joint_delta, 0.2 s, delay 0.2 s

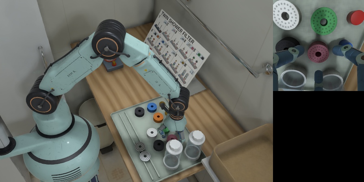R joints 113 42 100 11 41 -16, -230 -478 901, 0 -1 -100, -27 -96 1, 60, tips 0 -38 146, 33 19 146, -33 19 147. Torso joints 278. Base. Camera -811 -107 1950, 63 -22 -75, -32 -95 1

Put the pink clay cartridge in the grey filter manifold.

R496522502506476496499t500500500i500500500m500500500 B500500500
